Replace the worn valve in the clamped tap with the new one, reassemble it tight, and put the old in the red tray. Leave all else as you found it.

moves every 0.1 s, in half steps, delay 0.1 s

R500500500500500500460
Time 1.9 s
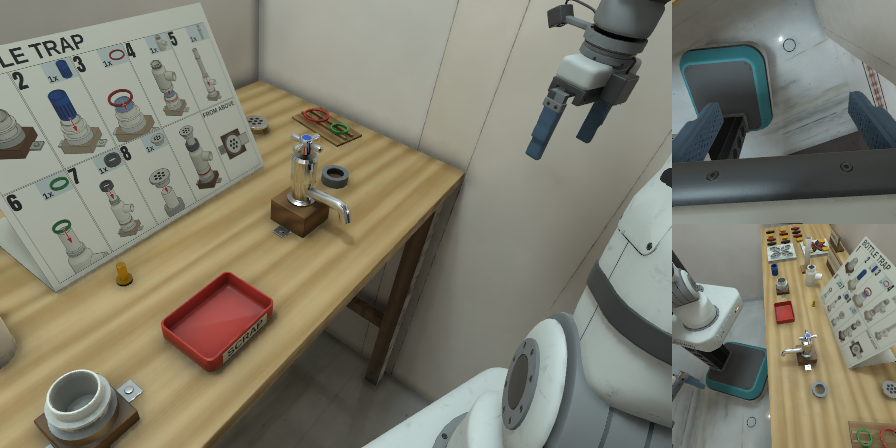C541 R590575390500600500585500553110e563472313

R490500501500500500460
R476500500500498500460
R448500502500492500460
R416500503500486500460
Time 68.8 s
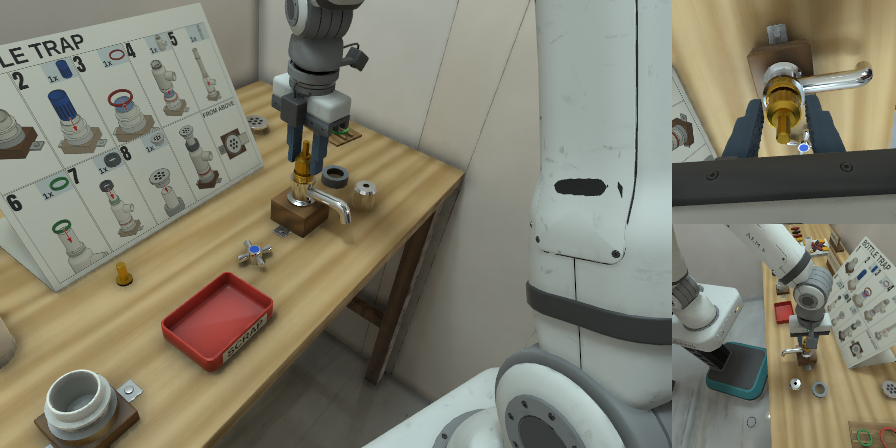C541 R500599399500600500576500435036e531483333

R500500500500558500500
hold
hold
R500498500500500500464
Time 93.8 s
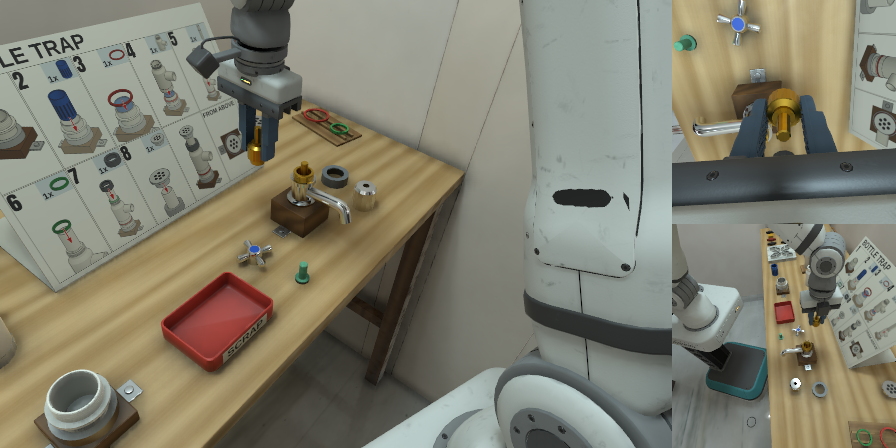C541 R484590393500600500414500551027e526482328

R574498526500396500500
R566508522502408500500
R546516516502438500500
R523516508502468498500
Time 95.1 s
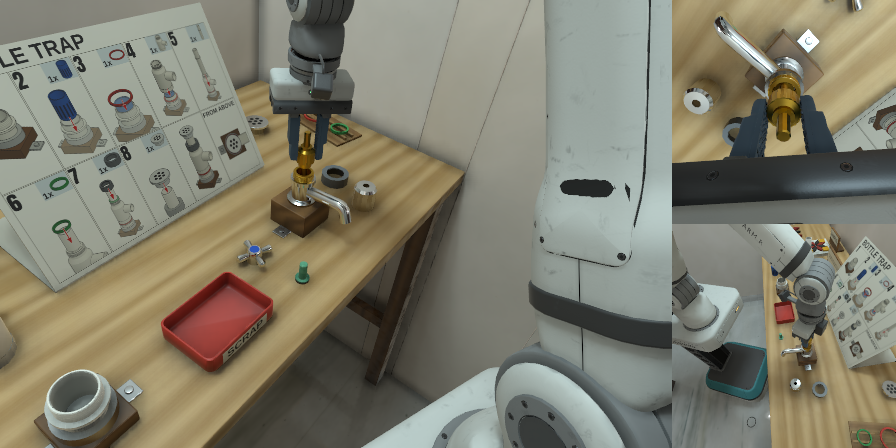C541 R500596399500600500403500477027e532482332

R500514500
hold
hold
R500502500500546502500
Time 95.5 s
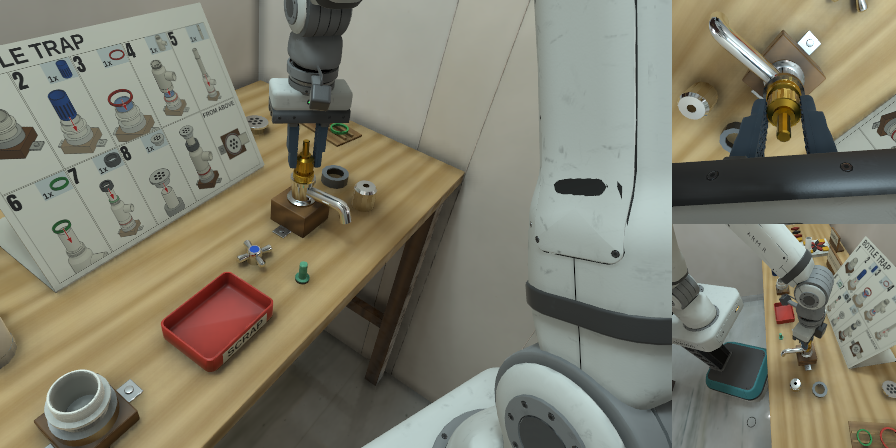C541 R500599399500600500403500477027e531483333

R500502500500592502500
R500502500500618500500
R500502500500620500500
R500502500500620500500
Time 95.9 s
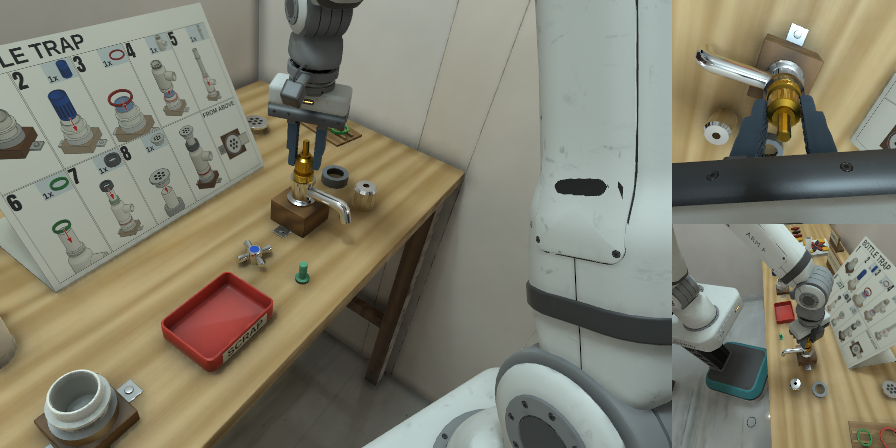C541 R500599399500600500404500527027e531483333

R500502500500620500500
R500502500500620500500
R500502500500620500500
R500502500500620500500
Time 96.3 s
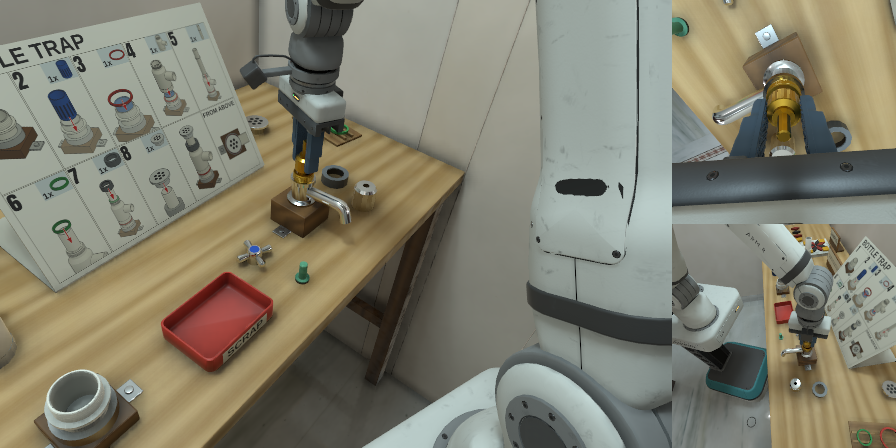C541 R500599399500600500447500585027e531483333

R498502500500620500500
R498502500500620500500
R498502502500620500500
R498502502500620500500
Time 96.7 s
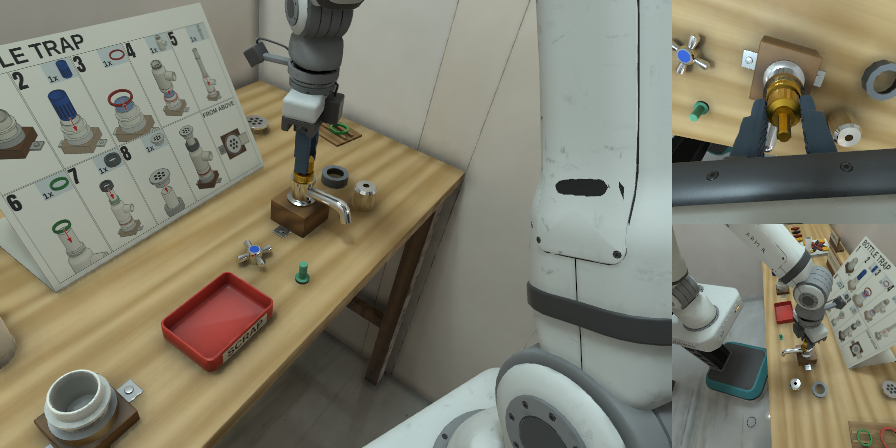C541 R500599399500600500537500593027e531483333

R498502502500618502500
R500502502500618502500
R500502502500620500500
R500502502500620500500
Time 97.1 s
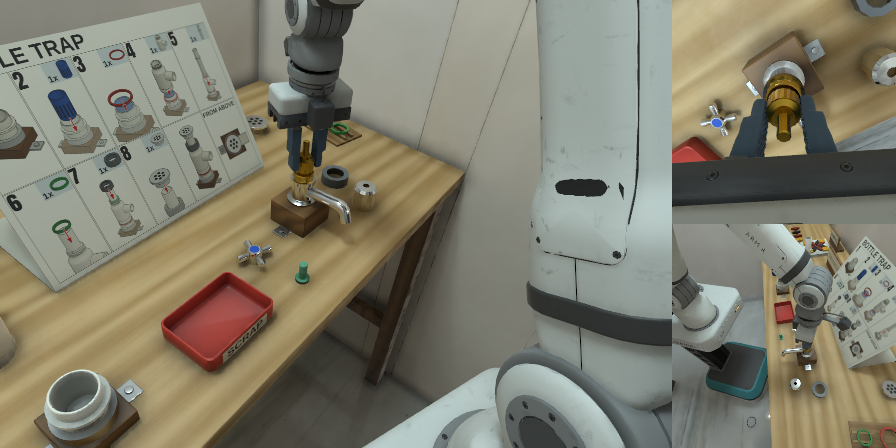C541 R500599399500600500593500536027e531483333

R500502502500620502500
R500502502500620500500
R500502502500620500500
R502502502500620502500
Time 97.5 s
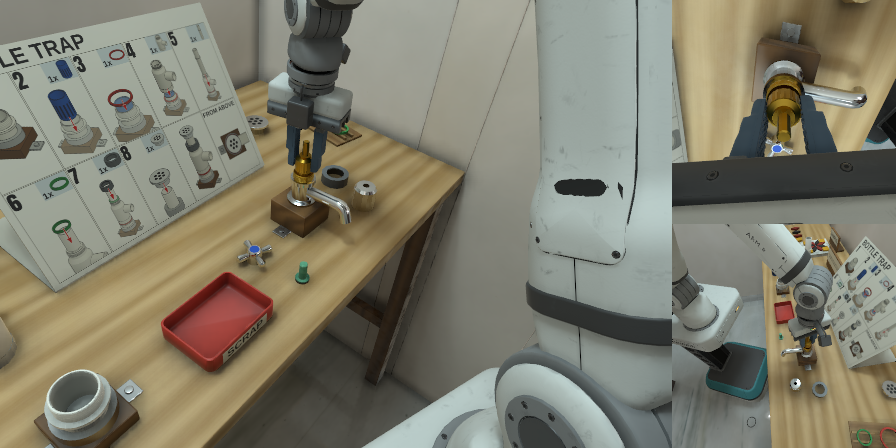C541 R500599399500600500589500455027e531483333

R502502502500620500500
R502502502500620500500
R502502502500620500500
R502502502500620500500
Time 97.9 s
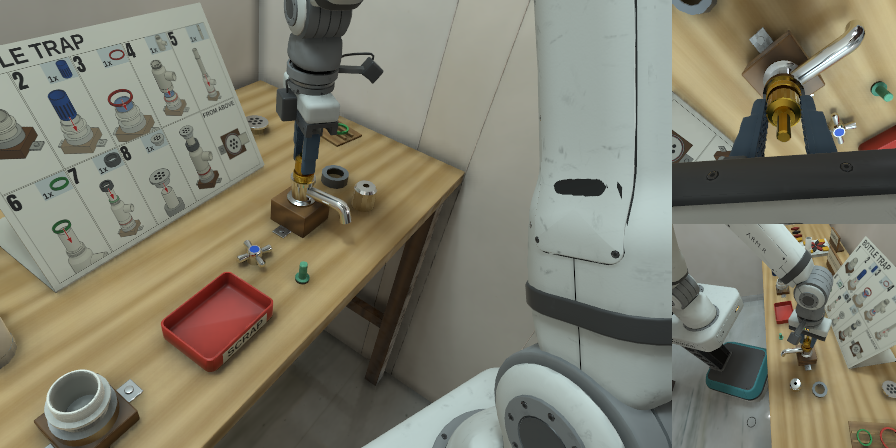C541 R500599399500600500527500404027e531483333

R502502502500620500500
R502502500500620500500
R502502500500612500500
R502502500500572500500
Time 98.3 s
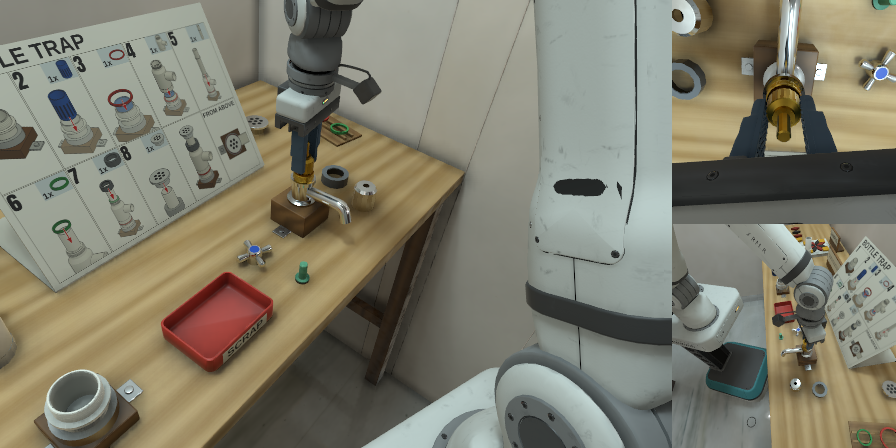C541 R500599399500600500447500416027e531483333

R502502500500530500500
hold
hold
R500498500
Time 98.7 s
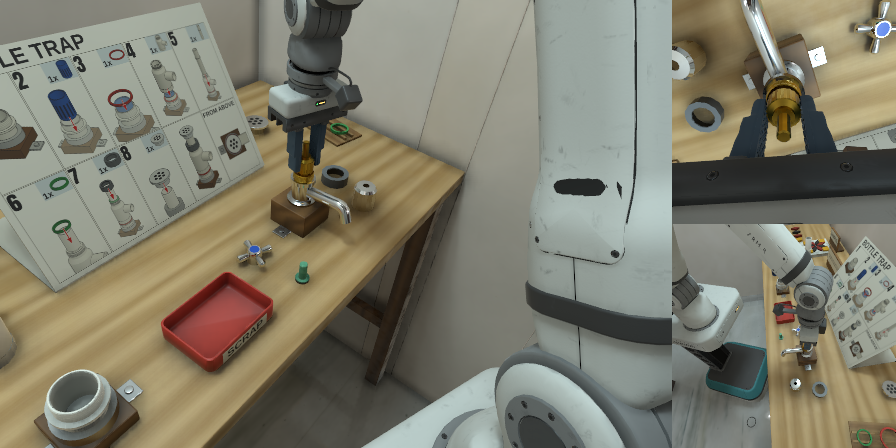C541 R500599399500600500422500437027e531483333

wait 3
R500500500500500500510
R500500500500500500509
hold
hold
R500500500500498500500
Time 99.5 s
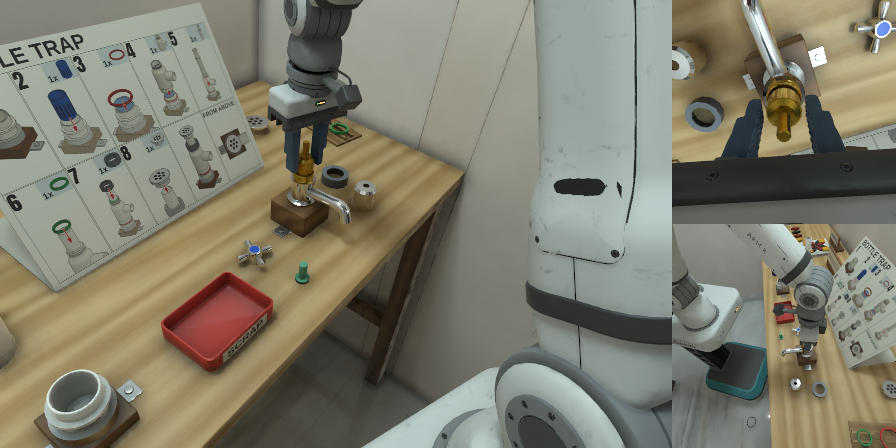C541 R500599399500600500422500437036e531483333

R502500500500464500500
R502502500500422500500
R502502498500394500500
R500500498500386500500
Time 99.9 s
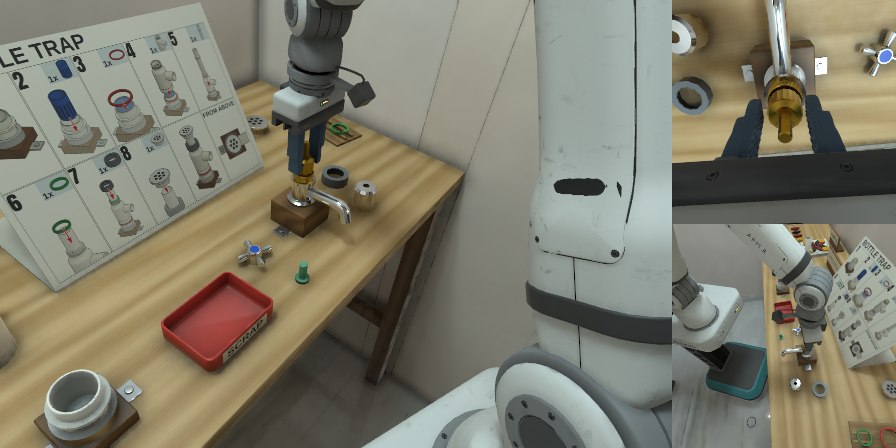C541 R500599399500600500448500414036e531483334

R500498500500386500500
R500498500500386500500
R500500500500386500500
R500500500500386500500
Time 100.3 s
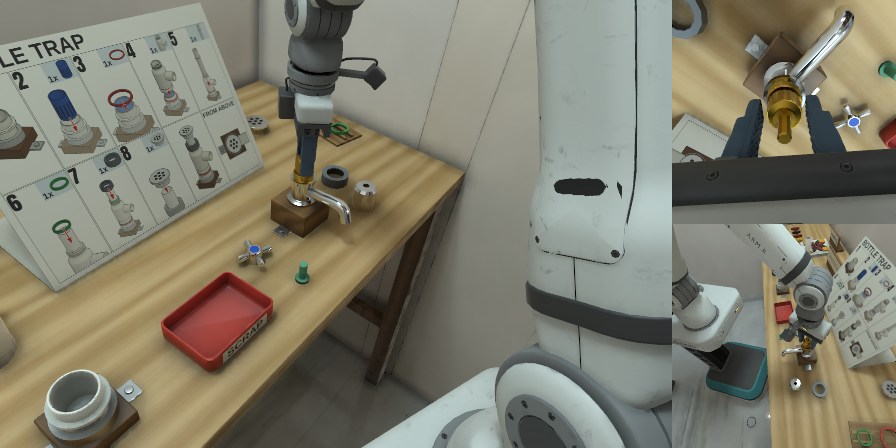C541 R500599399500600500526500403036e531483333

R500500500500386500500
R500498500500386500500
R500498500500386500500
R500498500500386500500
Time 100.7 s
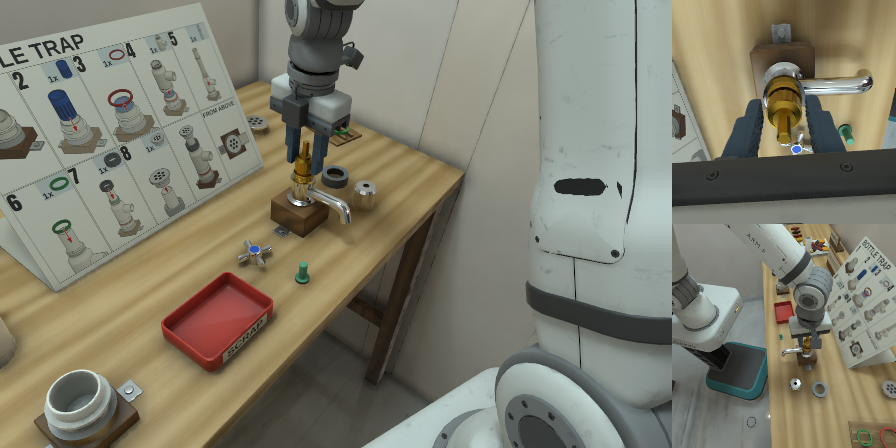C541 R500599399500600500587500451036e531483333

R500500500500386500500
R500500500500386500500
R500500500500386500500
R502498500500386500500
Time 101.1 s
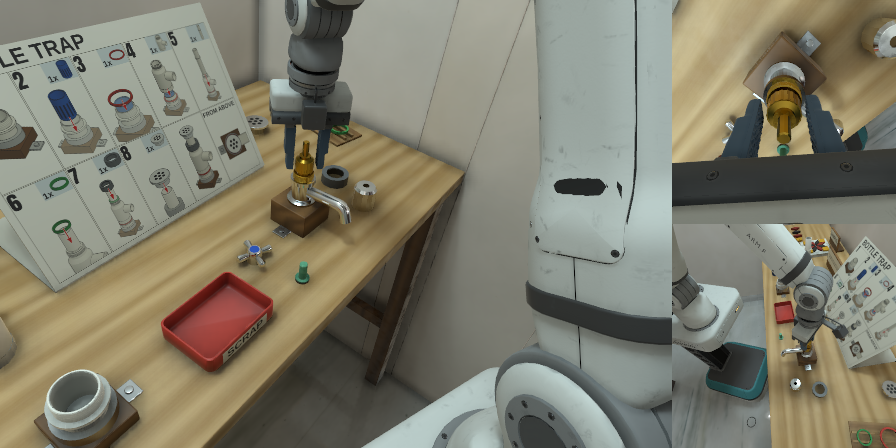C541 R500599399500600500596500528036e531483334

R502500500502386500500
R500500500502386500500
R500500500500386500500
R500498500500386500500
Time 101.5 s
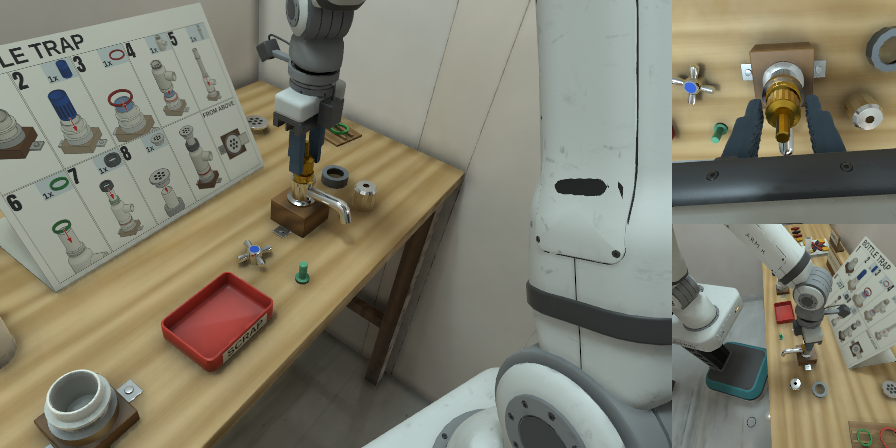C541 R500599399500600500547500588036e532483333

R500498500500386500500
R500498498502388500500
R500500500502422500500
R500500500500464500500
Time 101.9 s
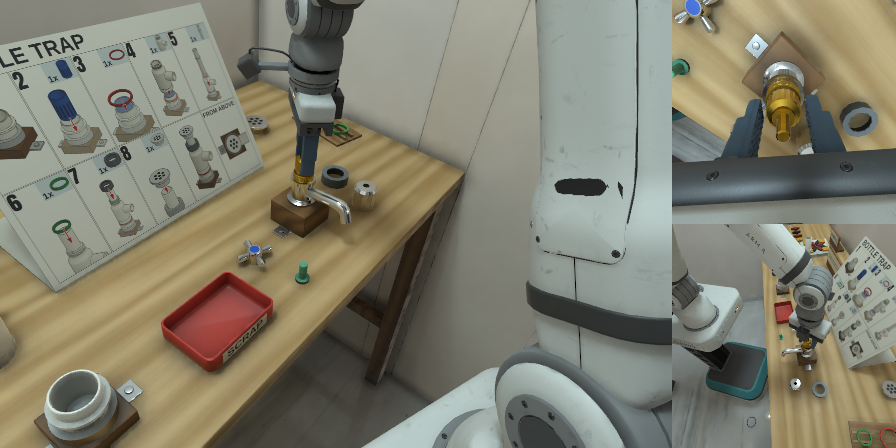C541 R500599399500600500471500596036e532483333

hold
hold
R500500500500500500464
hold
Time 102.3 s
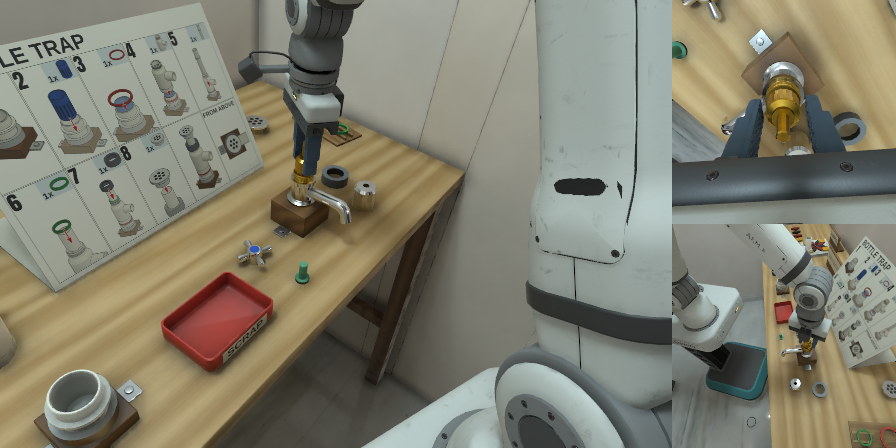C541 R500599399500600500464500593036e532483333

hold
hold
R500500500500504500500
R500500500500536500500
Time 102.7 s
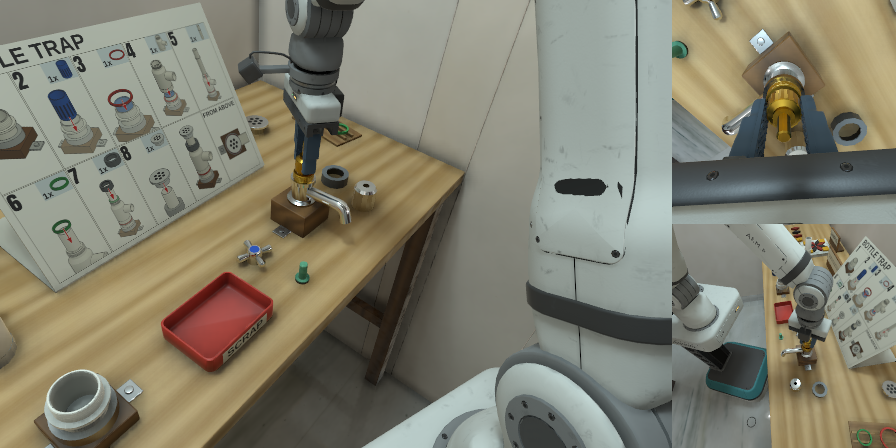C541 R500599399500600500464500593028e531483333

R500502500500580500500
R500502500500606500500
R500502500500614500500
R500502500500614500500
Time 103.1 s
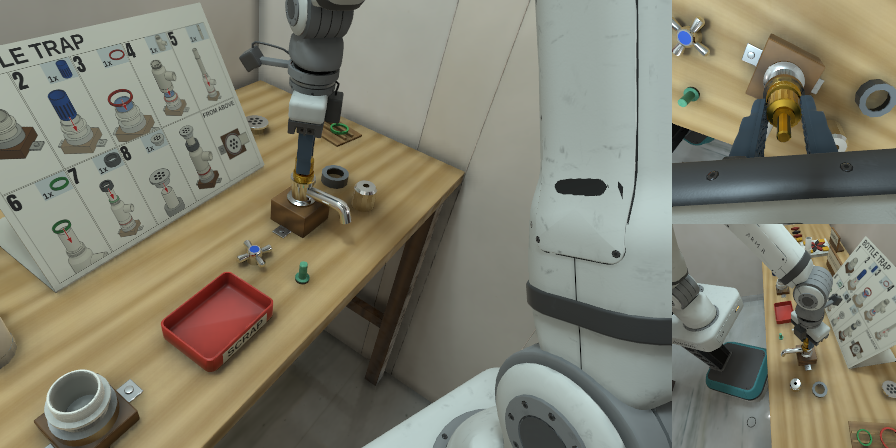C541 R500599399500600500518500598028e531483333

R500502500500614500500
R500502500500614500500
R500502500500614500500
R500502502498614500500
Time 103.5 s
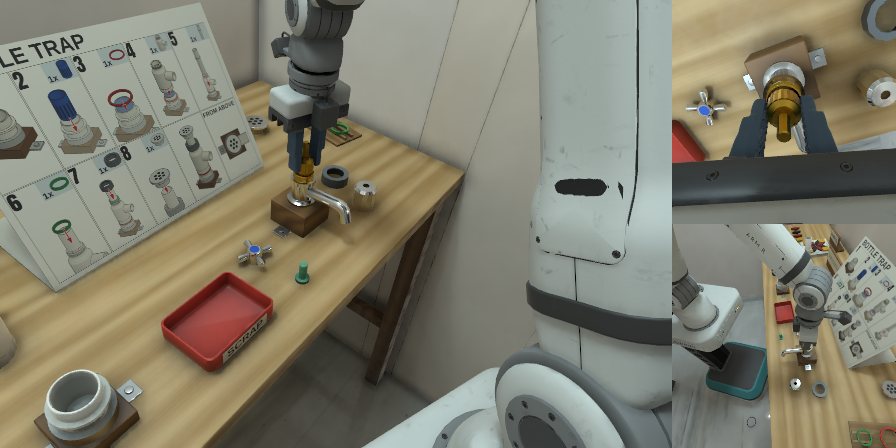C541 R500599399500600500583500556028e531483333

R500502502498614500500
R500502502500614500500
R500502502500614500500
R500502502500614500500
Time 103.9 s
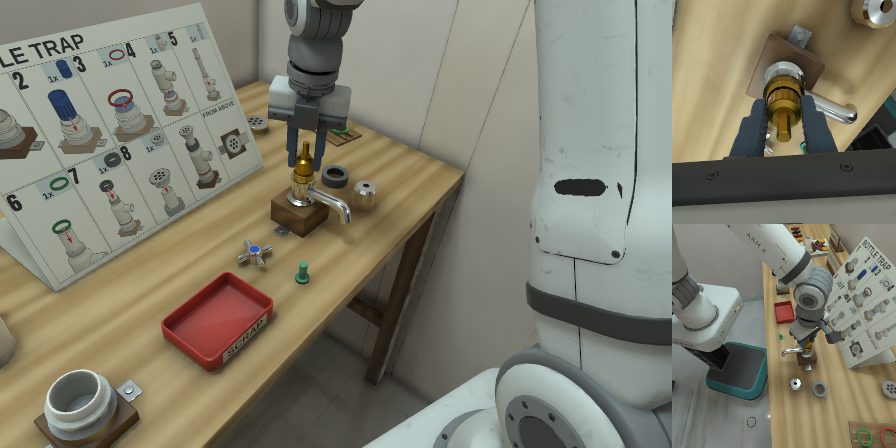C541 R500599399500600500598500480028e531483334

R500502502500616500500
R500502502500616500500
R500502502500614500500
R500502500500614500500
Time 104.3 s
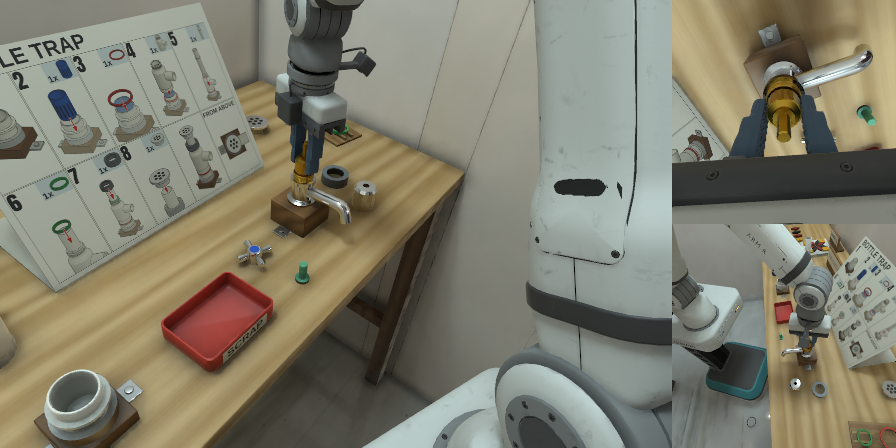C541 R500599399500600500553500415028e531483334

R500502500500614500500
R500502500500614500500
R500502500500614500500
R500502500500614500500
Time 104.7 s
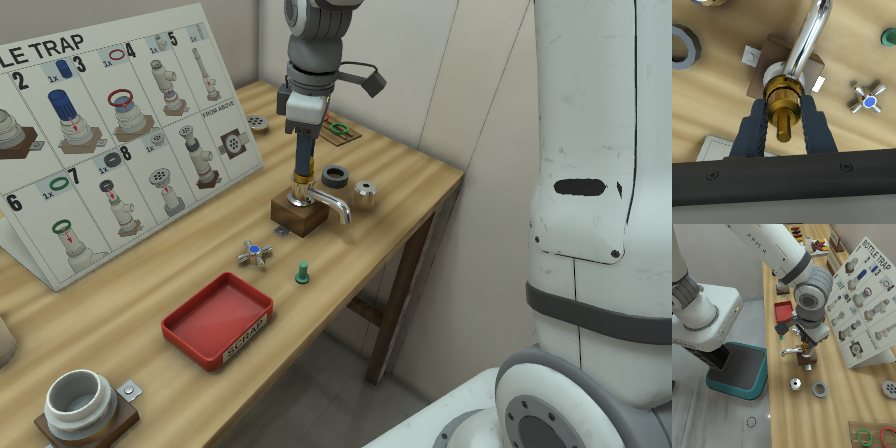C541 R500599399500600500476500403028e531483334

R500502500500612500500
R500502500500578502500
R500502500500536500500
hold
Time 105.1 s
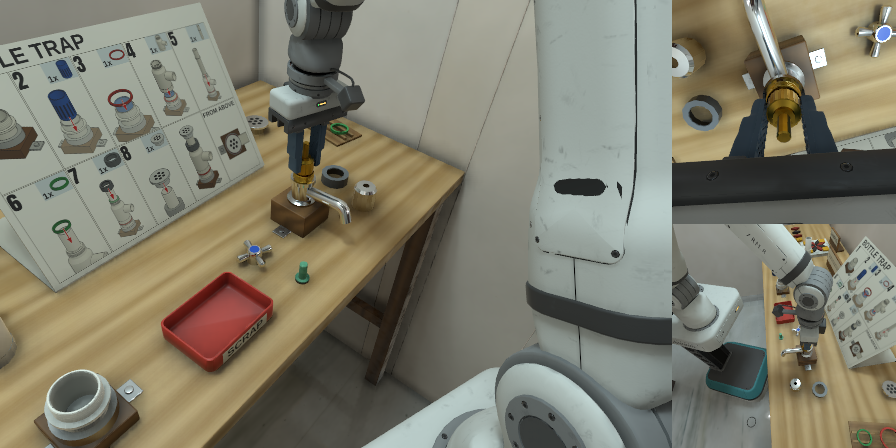C541 R500599399500600500423500436028e531483334

hold
R500502500500500500510
R500502500500500500508
hold
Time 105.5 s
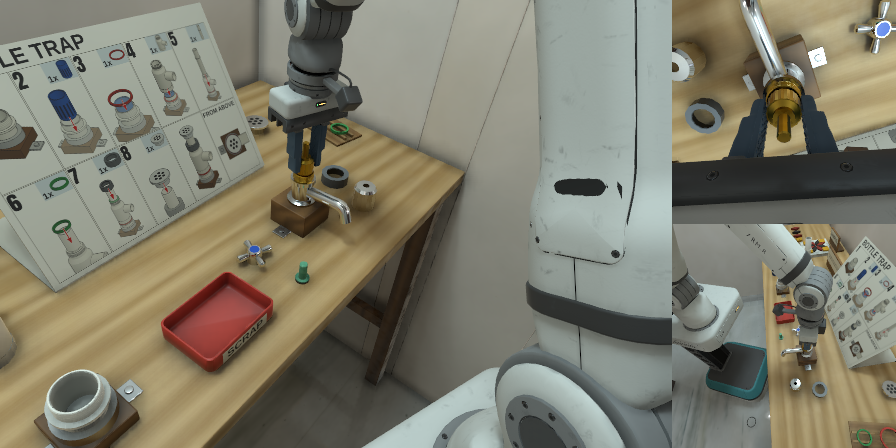C541 R500600399500600500422500438033e531483334

hold
R500498500500496500500
R500498500500462500500
R500500500500420500500
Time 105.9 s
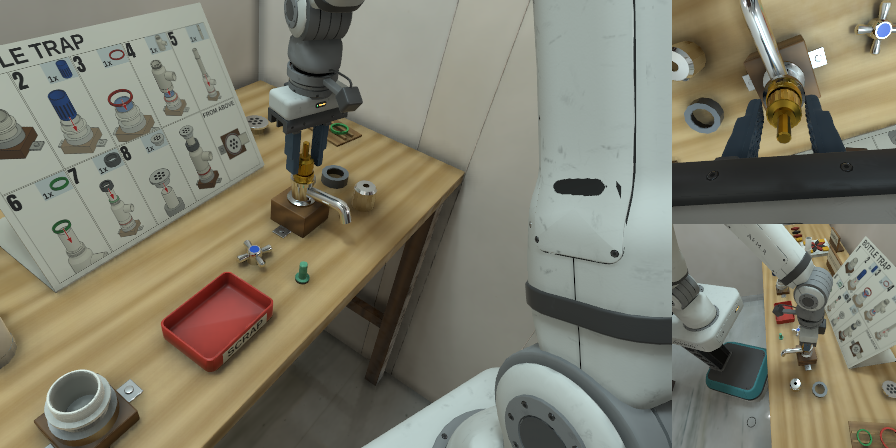C541 R500600399500600500424500435036e531483334

R500500500500392500500
R502500500500384500500
R500498500500384500500
R500498500500384500500
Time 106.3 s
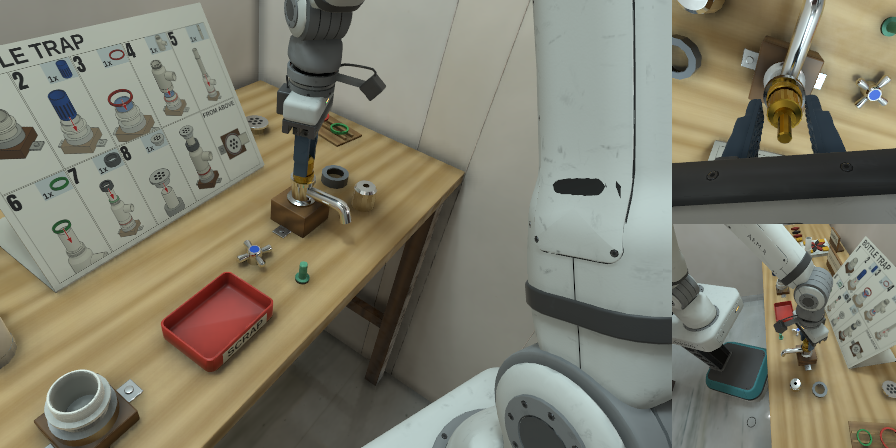C541 R500600399500600500487500401036e531483334

R500498500500384500500
R500500500500384500500
R500500500500384500500
R500500500500384500500
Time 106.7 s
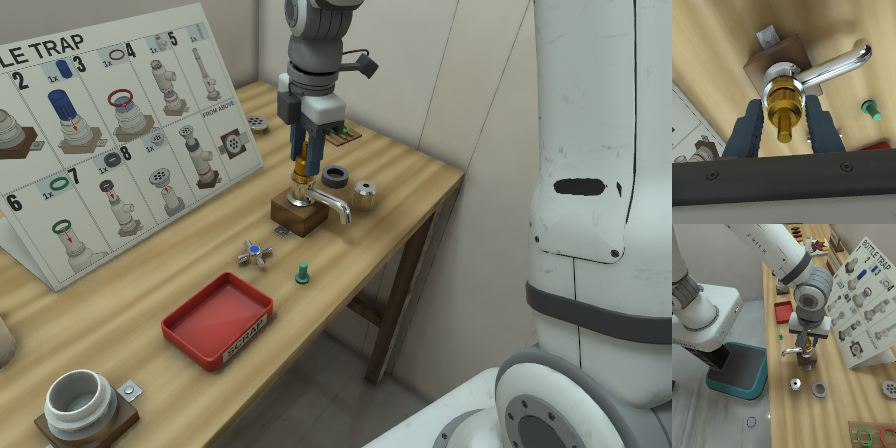C541 R500600399500600500563500422036e531483334

R500500500500382500500
R502500500500382500500
R500500500500384500500
R500498500500384500500
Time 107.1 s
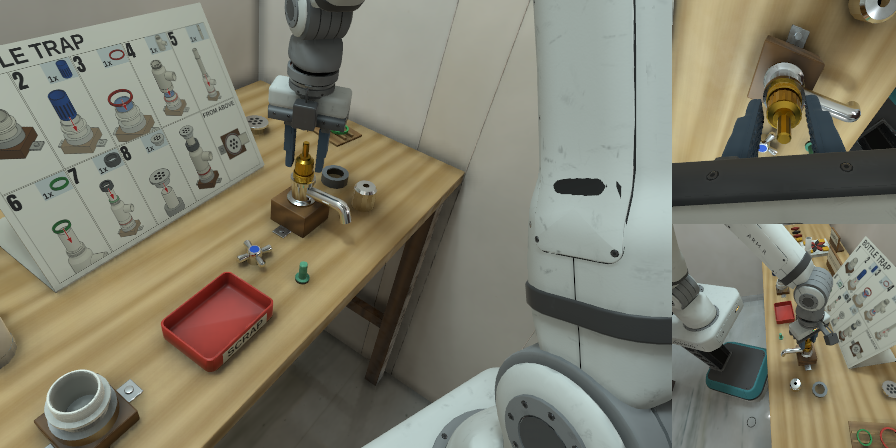C541 R500600399500600500600500494036e531483334

R500498500500384500500
R500498500500384500500
R500500500500384500500
R500500500502384500500
